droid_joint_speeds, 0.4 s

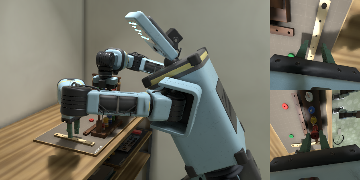R joints 130 7 -82 94 100 -99 -4, 439 40 178, 0 -1 -100, -100 -5 0, 25. L joints 128 38 -103 100 94 -81 58, 526 186 48, 0 0 -100, 5 100 0, 40. Torso joints 347. Base. Camera -96 1140 573, 32 -91 -26, -94 -34 5

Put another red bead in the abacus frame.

[-0.03, -0.13, -0.03, -0.12, -0.05, 0.04, 0.12, 1.00, 0.00, 0.00, 0.00, 0.00, 0.00, 0.00, 0.00, 0.64, 0.000, 0.000, 0.000, 0.000]
